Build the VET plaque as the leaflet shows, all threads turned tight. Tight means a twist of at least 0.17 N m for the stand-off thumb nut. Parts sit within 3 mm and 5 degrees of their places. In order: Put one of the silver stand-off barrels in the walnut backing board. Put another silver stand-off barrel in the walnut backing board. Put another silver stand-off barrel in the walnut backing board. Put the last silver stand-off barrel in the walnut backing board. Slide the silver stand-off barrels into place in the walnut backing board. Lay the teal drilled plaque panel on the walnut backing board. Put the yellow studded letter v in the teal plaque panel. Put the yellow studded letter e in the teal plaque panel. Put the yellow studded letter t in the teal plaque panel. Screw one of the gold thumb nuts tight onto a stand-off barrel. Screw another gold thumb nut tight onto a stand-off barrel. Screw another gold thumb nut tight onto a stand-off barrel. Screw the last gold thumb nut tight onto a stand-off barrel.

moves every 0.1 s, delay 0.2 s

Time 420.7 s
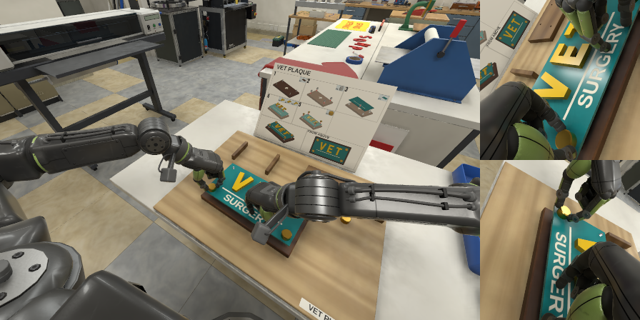C544 R515614317500600500439500580019t515523624i515571625m506544575r490540566l479539560e604551279 L483612343500600500404500471008t516468624i515436625m507456567r490460559l479460554e392558307

hold
Lm500499498r500499499l500499499
hold
hold
Lr499499499
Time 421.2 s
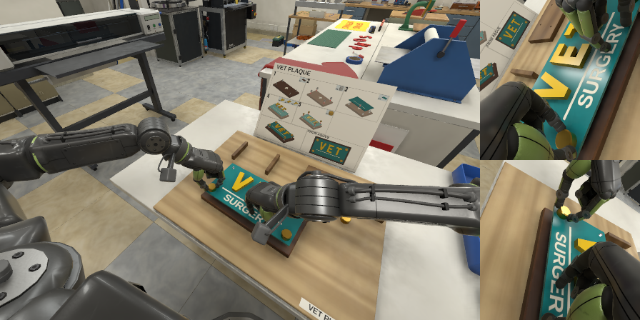C544 R515614318499600500439500580019t515523624i515571626m506544575r490540566l479539560e604551279 L482612343500600500404500471008t516469624i515436625m507455563r490459557l478458551e392558307

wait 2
Ri500500499 L501499501500513500500
L501499501500525500500
L502500501500530500500
L502499500500528500500
Ri500500501 L502499499500518500500
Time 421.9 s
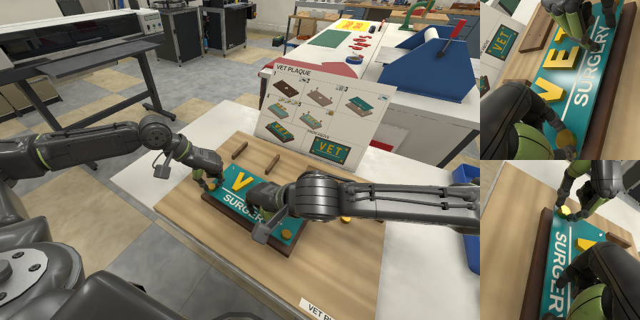C544 R515614317500600499439500580019t515524624i515571625m506544575r490540566l479539560e604551280 L482612344500600501401500489008t518468624i515436625m507455563r490458556l478458551e393559308

Lt497462480i508540478r500499500
hold
hold
L501500499499509501500
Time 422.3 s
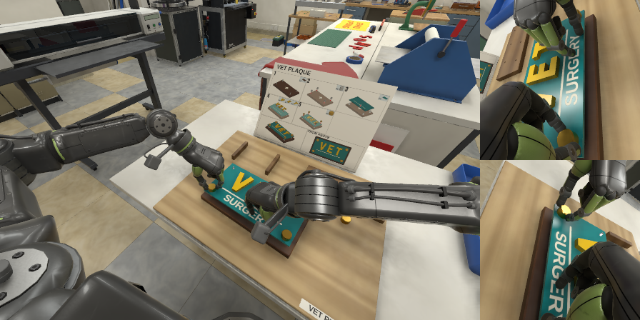C544 R515614317500600499439501580019t515523624i515570625m506544575r490540566l479539560e604551279 L483612344501600501401501516008t522468624i515436625m507455563r490458556l478458551e396561311

L501500499499516501500t494462481e509500510
L502500501500512501500
Ri499501500 L502499503501504500500
hold
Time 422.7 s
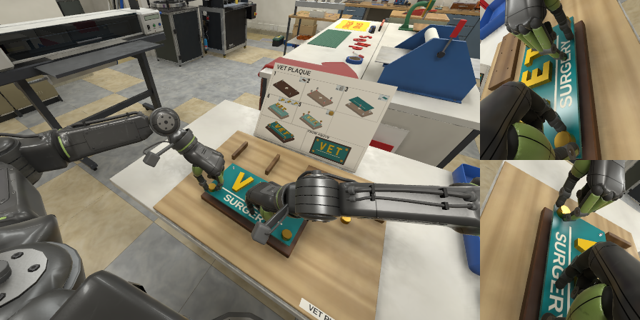C544 R515614317500600500439500580019t515523624i515570625m506544575r490540566l479539560e604551279 L482612343500600500404500528006t520467624i516437625m507455563r490457556l478458551e398561314

hold
Rt498496501 L502500503500500500500t503466481i506530482
Rt499495501 Lt503470483i505526484
Ri501500501 Li505526484
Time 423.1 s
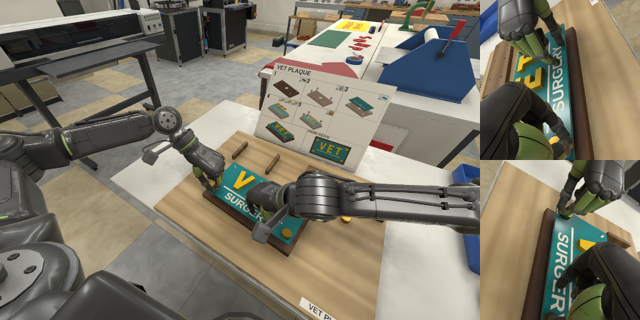C545 R513615313500600500440500580017t514525624i514572625m506544575r490540566l479539560e602553274 L480613337500600499405501532000t517458621i518449621m507455563r490457556l478458551e396562310

Rt500495501 Lt503468482i506527483
Rt500494501 Lt503468483
L502501506501499500500t501476488i504520489m500500502r500500501l501501501
L503500508502498500500t499497498i500500499m499501505r500501502l501502503
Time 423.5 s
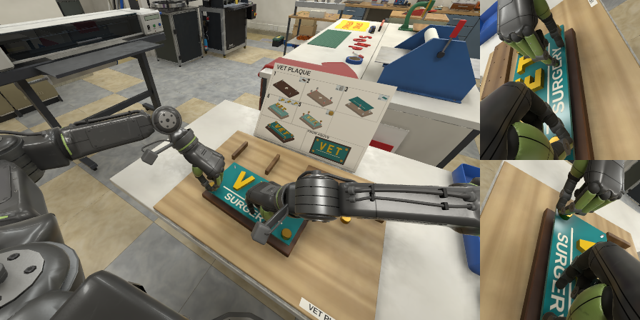C545 R513615313500600500440500580018t514524624i515571626m506544574r490540566l479539560e601553274 L480613337500600499406501533000t518458622i518450621m507455563r490457556l478458551e396562310

L503500509t497517502i498482504m499501507r501503506l501503506
R504515499 L503500509502499500500t497521502i497478504m500501508r500502508l501502507
Rt500494501i501501500 Lt498518502i497477505r500501506l500501505
Rt500494501 Lt499508501i497480503m500501504r500500504
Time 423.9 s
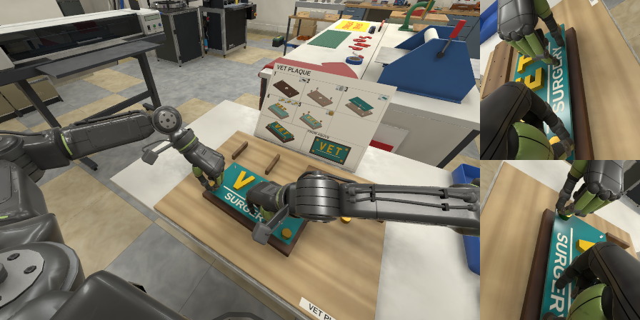C545 R513615313500600501440499580018t515524624i515571626m506544574r490540566l479539560e602553274 L480613337500600499405500532000t517462622i518449621m506456567r490459559l479460554e396562310

Rt499494501 L501501501i499494500m500500502r500500502
Li500501499
Ri499502500 Lt500499500i500504500l500500501
Li500503500
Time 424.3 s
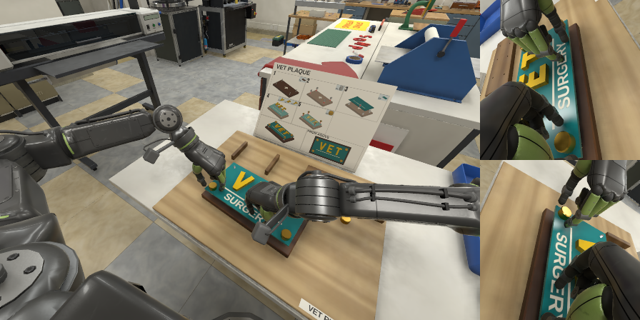C544 R515614318499600500439499579019t516523624i516570625m506544574r490540566l479539560e604551279 L483612343500600500405500531024t515479624i515424626m506457574r490460566l478461559e398561314

Li500502500
R504515498
L501499500
L501498500
L501492500
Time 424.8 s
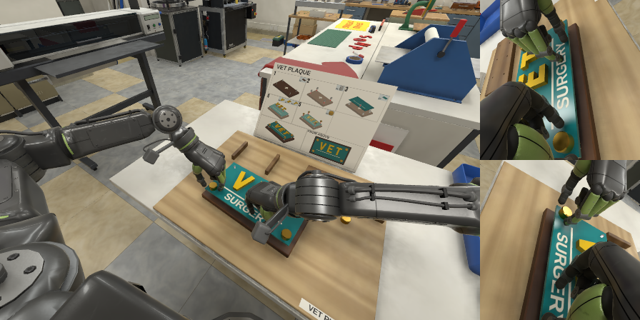C544 R515614318500600500439500580019t515523624i515570625m506544575r490540566l479539560e604551279 L483612343500600501405500531021t515478624i515428626m507456574r490460566l478461560e398561314

Ri499502501 L501486500
L500486501500495500500t500499500
Ri499503501 L500491501500489500500
L500496501500486500500
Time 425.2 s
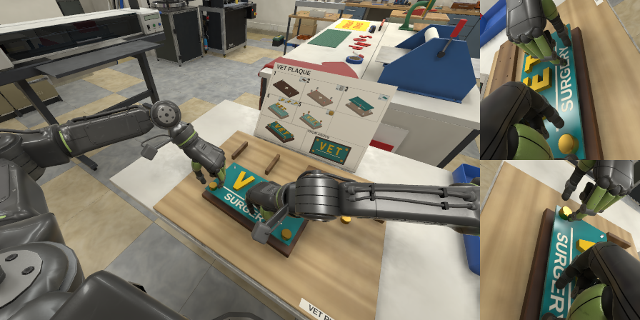C544 R515614318499600500439500579019t515523624i515570625m506544575r490540566l479539560e604551279 L483608343500600501405500530021t515478624i515428626m507456574r490460566l478461560e398560314

Rt499494502 L500498502500484500500
L500499502500483500500
L501499501500483500500
L500499501501483500500
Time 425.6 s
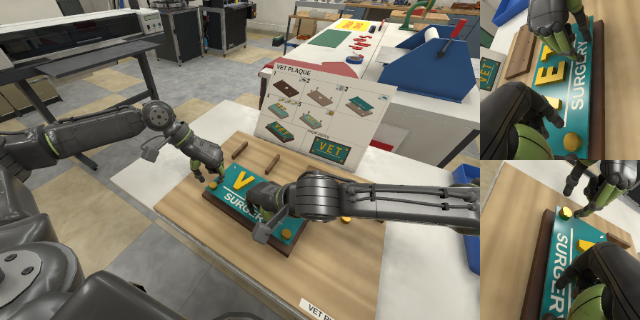C544 R515614318499600500439499579018t515524624i515570625m506544574r490540566l479539560e604551279 L482606344500600501400500508020t515477624i515428626m507456574r490460566l478461560e395559311

L500499502501484500500
R504515498i500503500 L500499502500484500500
Rt500492501 L500499502500484500500
L501499501500489500500
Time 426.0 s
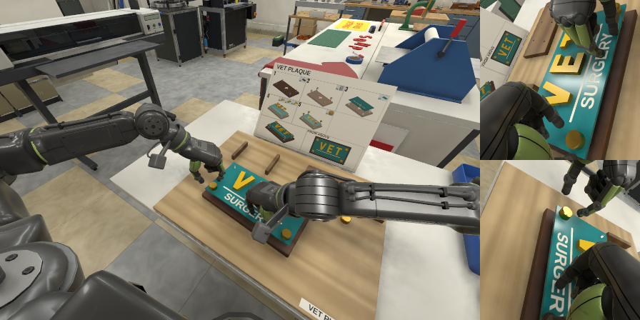C544 R515614318500600500439500579018t515524624i515570626m506544574r490540566l479539560e604551279 L482606345500600501401500483020t515477624i515428626m507456574r490460566l478461560e392557308

hold
hold
R504514498t500492501
hold
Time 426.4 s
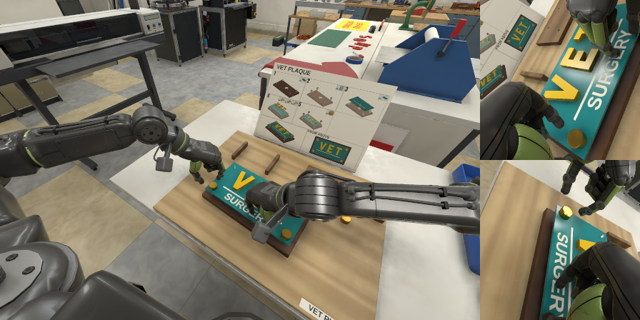C544 R515614318500600500439500580019t515524624i515571625m506544575r490540566l479539560e604551279 L482606345500600501404500471020t515477624i515428626m507456574r490460566l478461560e391557306

hold
Rt500492501 L500500500
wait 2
Ri499503501
hold
Rt500492502 L502501499
L504504498500499501500
L506507498
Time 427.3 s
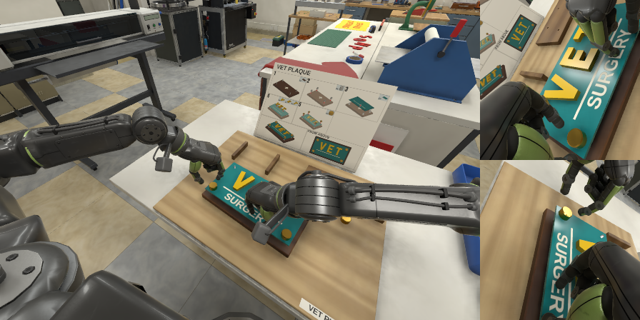C544 R515614318499600500439499579019t515523624i515570625m506544575r490540566l479539560e604551279 L481606345500600501404500471020t515477624i515428626m507456574r490460566l478461560e391557306

L505509499
L503509500
L502509500
L501507500
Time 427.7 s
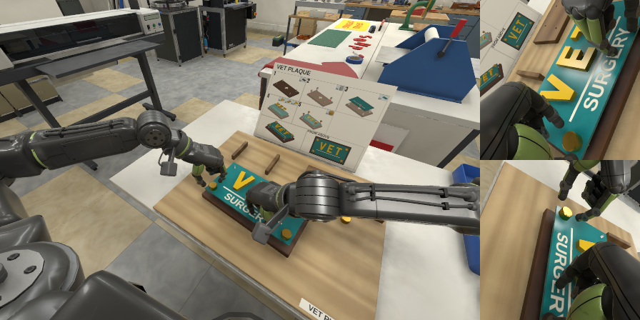C544 R515614318499600500439500579018t515524624i515571626m506544574r490540566l479539560e604551279 L483609344499600501405500470020t515477624i515428626m507456574r490460566l478461560e392558307

Rt500491501
L501500500
hold
hold
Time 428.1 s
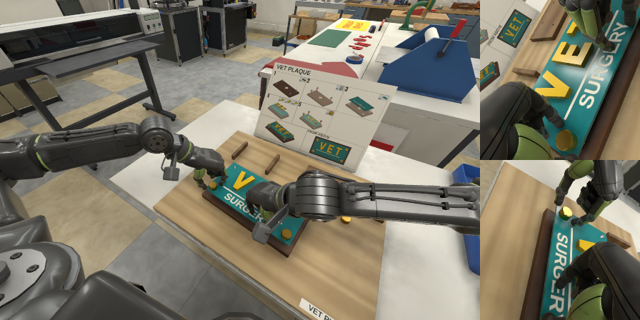C544 R515614318499600500439500579019t515523624i515570626m506544574r490540566l479539560e604551279 L483612344499600501405500470020t515477624i515428626m507456574r490460566l478461560e392558308

Ri499504500 Lt500495500i500505500
hold
Lt500495500i500506500
Lt500496500i500506500
Lt500496500i500506500
Rt501491502 Lt500497499i500505499
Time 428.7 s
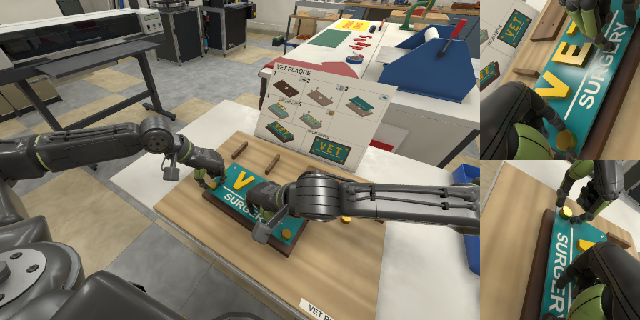C544 R515614318500600500439500579019t515524624i515571625m506544575r490540566l479539560e604551279 L483612344499600501405500470013t515473624i515433626m507456574r490460566l478461560e392558308

Lt502481494i504521493m500500498r500500498l501499498
Lt504466485i507534483m500500497r500500497
Lt505460479i508540477m500500497l501499497
Ri500501501 Lt505461480m500500497r500500497
Lt504461480i508540477m500500497r500500497l501500498
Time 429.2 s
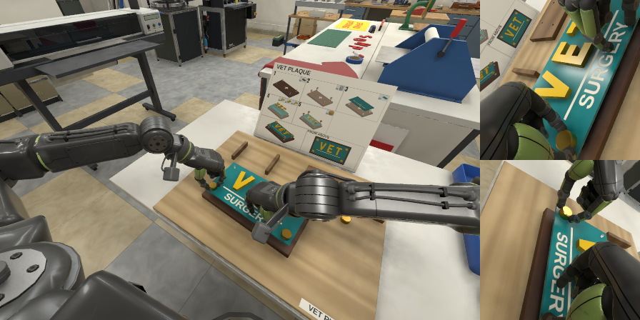C544 R515614318500600500439500579019t515524624i515572625m506544575r490540566l479539560e604551279 L483612344499600501405500470008t516469624i516437625m507456572r490460564l479460558e392558308

Rt500490501 Lm500500497r500500497l500500498
R504515497 Lm500500497r500500497l500500498
hold
Lm500500497r500499497l500499498
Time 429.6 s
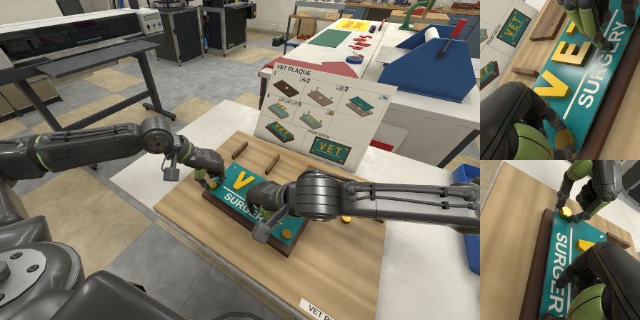C544 R515614318500600500439500579019t516523624i515571626m506544574r490540566l479539560e604551279 L483612344499600501405499470007t516468624i516436625m507456568r490460561l479460555e392558308

hold
Ri500501500 Lm500500497r500499498l500499498
Rt499491501
Lm500499498r499499498l500499498
hold
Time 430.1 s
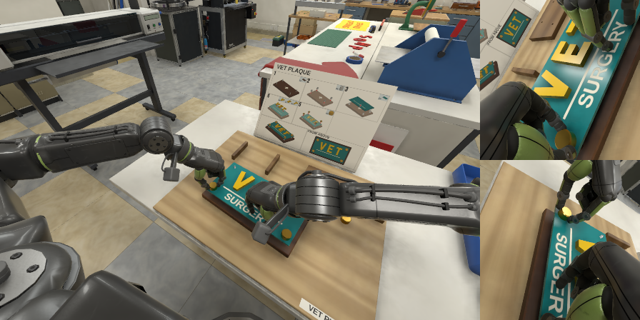C544 R515614318499600500439499580020t516523624i515571626m506544574r490540566l479539560e604551279 L483612344499600501405499470007t516468624i516436625m507456564r490459558l478459552e392558308

Rt499492501
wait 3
L501498500499513500500
L501498500499526500500
Rt498493502 L502498500500530500500
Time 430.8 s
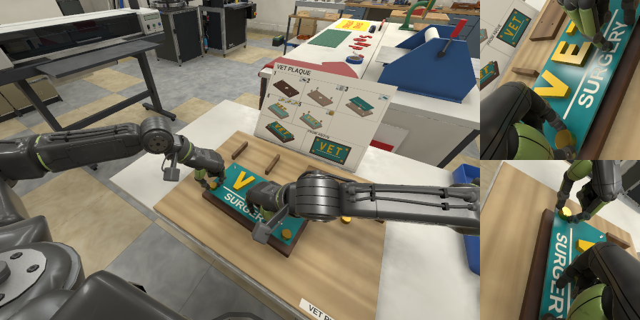C544 R515614318499600500439499580020t516523624i515571625m506544574r490540566l479539560e604551279 L483612344499600501404499472008t516468624i516436625m507455563r490458556l478458551e392558308

L502498499500528500500
L502498498499518499500e507501508
Lt497463481r500499500
L501498497500502500500
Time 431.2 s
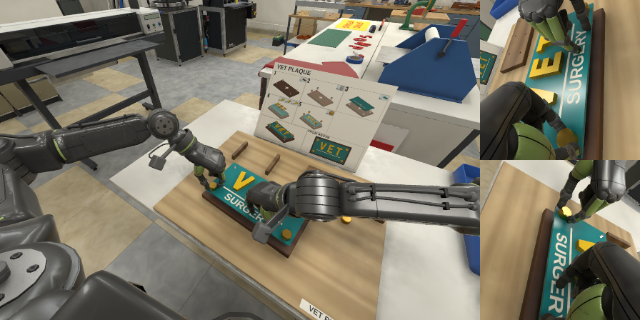C544 R515614317500600500439500580020t516523624i515571625m506544574r490540566l479539560e604551279 L483612345499600501401499512007t522468623i515436625m507455563r490458556l478458551e396561312

Lt495463481i509541476
R504514497t498493501
Ri501500500 L501498497500502500500t494463481
L501498497500509500500
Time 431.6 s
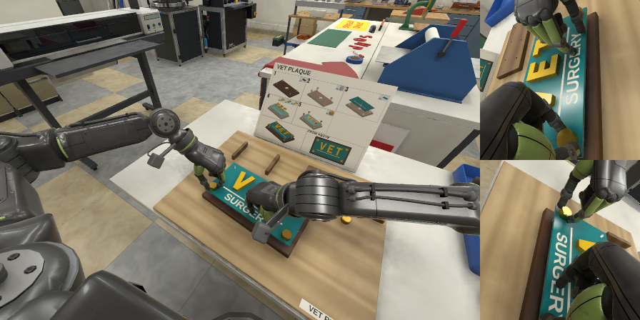C544 R515614317500600499439500580019t516523625i515571626m506544574r490540566l479539560e604551279 L483612345500600501401500515007t523468623i515436625m507455563r490457556l478458551e397560312

L501498498499515501500
L501498498499511501500t493463482i509542476
hold
Rt497493501i499500500
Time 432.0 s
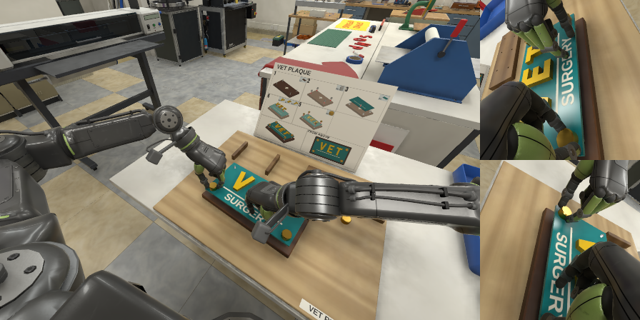C544 R515614318500600499440500580020t516523625i516571625m506544575r490540566l479539560e604551279 L483612345500600501404499528007t522468623i515436625m507455563r490457556l478458551e399561314

Ri499499500 L501499497500501500500t492463481
Rt497493500
Lt498472488i507534484
Lt497490497i502512496
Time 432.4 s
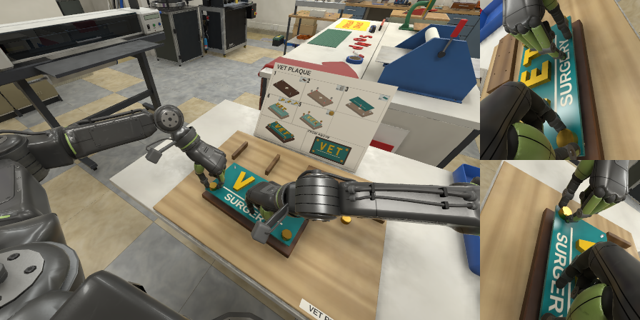C544 R515614317500600499439500580019t515523625i515571625m506544575r490540566l479539560e604551279 L483612344500600501404500529008t521468624i515436625m507455563r490457556l478458551e399561315

Lt501501500i500499500
Rt497495501 Lt500503500i500496500
L501499499t500504500i500495500
Lt497509500i500491500m500501505r500500503l500502504
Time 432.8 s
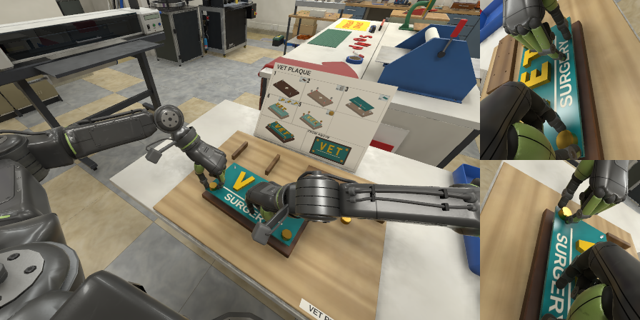C544 R515614318499600500439499579020t515522624i515571625m506544575r490540566l479539560e604552279 L483612344500600501405500530011t522470624i515435626m507455563r490457556l478458551e399561315

Lt495508500i500494500m500501506r500501504l500501503
Lt495505500i500497500m499500506r500502507l501502506
Rt498495501 Lm499500506r500501504l501500503
Ri501499500 Lt498500500i500501500m500500505r500499503l500500503
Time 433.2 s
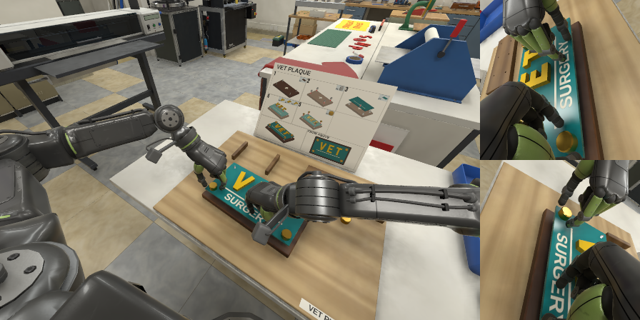C544 R515614318499600500439499580020t515523624i515571625m506544575r490540566l479539560e604552279 L484612344500600501405500530022t518479624i515427625m507456568r490458559l478460554e399561315

L500499500m500500502r500500502l500500502
Lm500500502r500500502
R504511497t498496502 L501497500m500500502
R503501496i500498500 L501489500r500501501l501500501
R504488493 L503480499r500501501
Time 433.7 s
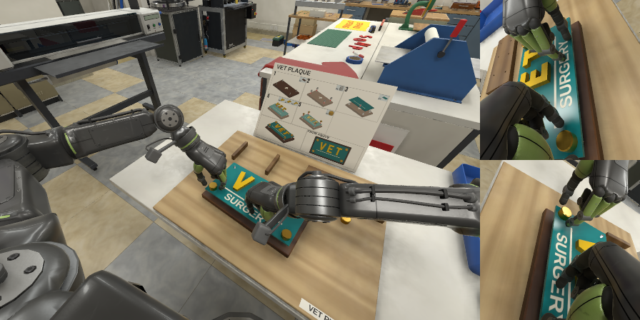C544 R515614318499600500439499580020t515523624i515571625m506544575r490540566l479539560e604552279 L483612344500600501405500530023t516479624i515427626m506456572r490459564l478460558e399561315

R514476488501502500500 L514475495500497500500
R526470482501503500500t501501499i500501500 L528476491500494500500r500500501l500501501
R539478480500505500500t502503499e532483468 L539484488501490500500
R549488481500507500500e536490459 L546494487501487500500e523499519
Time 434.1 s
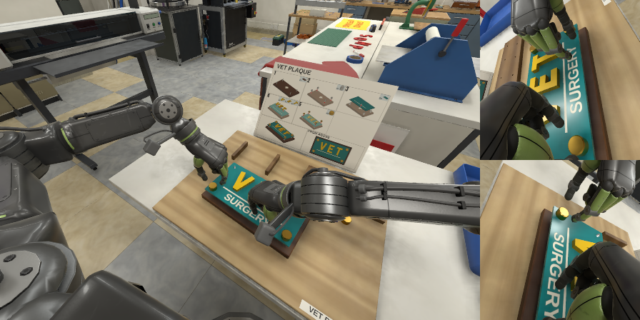C544 R518609314500600500441500580023t513519626i515570625m506544575r490540566l479539560e607548276 L486605343500600500404500528022t515479624i515428626m506456574r490460565l479460559e400560315

R553494481500508500500e537496452 L548499487500486500500
R552494482500508500500t500501500e534498448 L547499488500485500500
R551494482500508500500e530499444 L546499488500485499500
R551494481500508500500 L546499487500485499500
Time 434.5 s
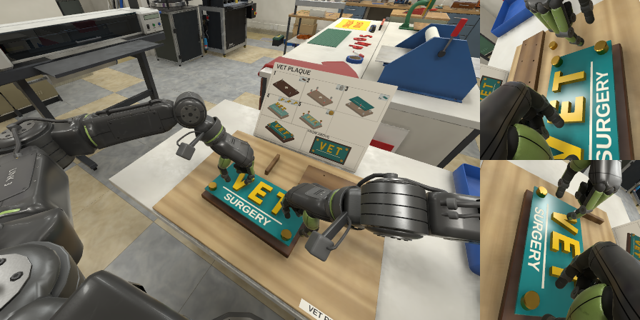C544 R537602307500600500449500586020t515522625i515571625m506544575r490540566l479539560e622543259 L504601339499600501401499511022t515479624i515428626m506456574r490460566l478461560e410560324

R552494481500508499500 L547499487500485499500
R551494482499508499500 L547499487500486500500
R551494482499508500500 L546499488501486500500
R552494482500508500500 L546499488501485499500
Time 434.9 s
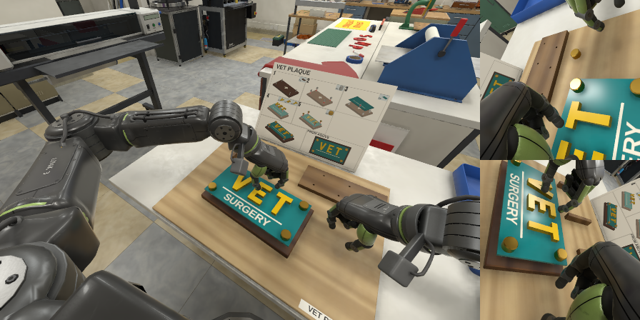C544 R560600299500600501460499592020t515523625i515571625m506544575r490540566l479539560e632544232 L524602334499600500401499489022t515479624i515428626m506456574r490460566l478461560e426561333

R551494482500508500500 L546499488500485499500
R550493482500508499500 L545499488500486499500e554498504
R551493482500508499500 L545499488500486499500
R551494481500508499500 L545499488501485499500
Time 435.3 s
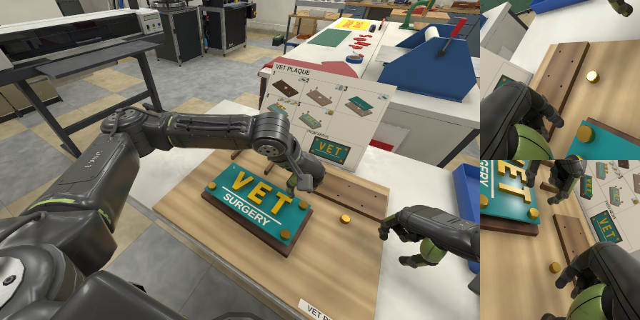C544 R582598292499600500471499596020t515523625i515571625m506544575r490540566l479539560e634548206 L545601329499600500405499468022t515479624i515428625m506456574r490460566l478461560e448562338

R551494481499508500500 L545501488501485500500
R550494482499508500500 L543504488500487500500
R549494483500507499500 L532516491500491499500
R546493484500507499500e491508482 L519528494500495499500e520512491
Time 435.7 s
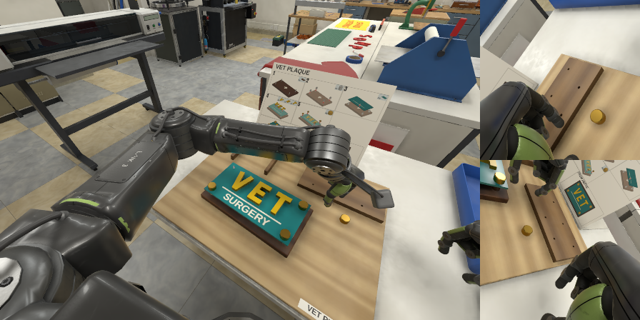C544 R605595284499600500483499599020t515523625i515571625m506544575r490540566l479539560e629552187 L566602324499600500415499448022t515479624i515428626m506456574r490460566l478461560e472561337

R538494486500506500500 L507527498
R528495490500505500500 L500520500
R514497494 L498511500
R504498498
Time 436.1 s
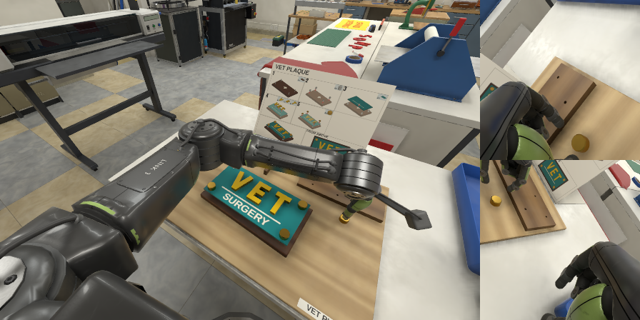C544 R626593277499600501494499600020t515523625i515571625m506544575r490540566l479539560e624555179 L576612322499600499420499440022t515479624i515428626m506456574r490460566l478461560e483565333

hold
hold
hold
hold
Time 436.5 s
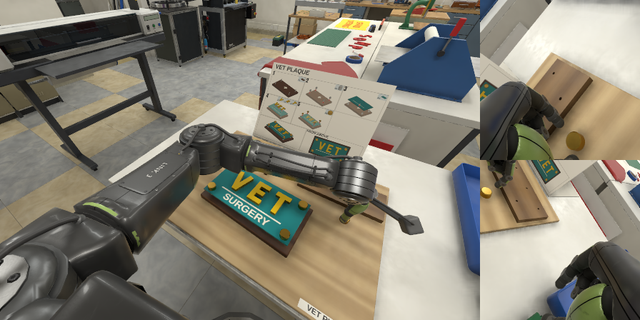C544 R630593275500600500496500600020t515523625i515571625m506544575r490540566l479539560e624555177 L576615322500600500420499440022t515479624i515428626m506456574r490460566l478461560e483567332

R497498500 L498498499
R496498501 L497498499
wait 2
R498499499
hold
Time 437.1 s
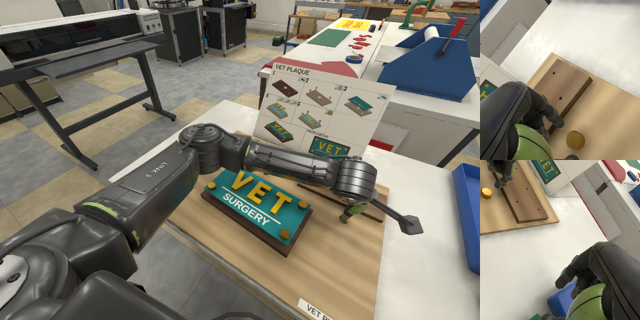C544 R629593276500600500496500600020t515523625i515571625m506544575r490540566l479539560e624555178 L575614322500600500420500440022t515479624i515428626m506456574r490460566l478461560e482567333

hold
L499500501
L500502502501500500500
L501503503
L501503503
L501503502
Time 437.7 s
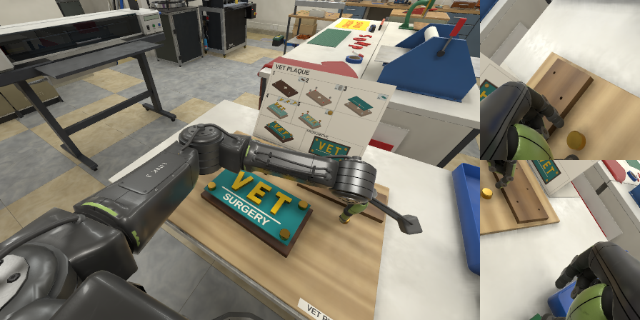C544 R629593276500600500496500600020t515523625i515571625m506544575r490540566l479539560e624555178 L575615322500600500420500440022t515479624i515428626m506456574r490460566l478461560e482567332

L500503501500499499500
L500504501
L499504500
L499504500
